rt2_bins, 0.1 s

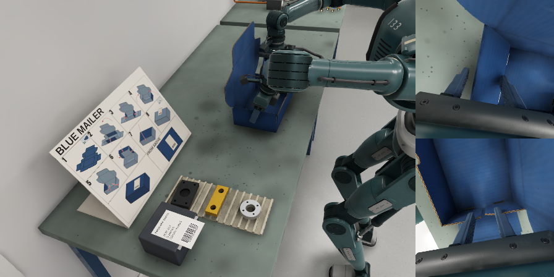R 479 -117 85, 1 14 -99, 100 -1 1, 38. L 474 111 62, 34 -7 -94, -3 -100 6, 59. Base. Camera 195 972 773, 37 -65 -67, -91 -40 -11

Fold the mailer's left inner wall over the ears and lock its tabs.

0 128 128 128 128 128 128 165 128 130 125 130 121 129 210 128 128 128
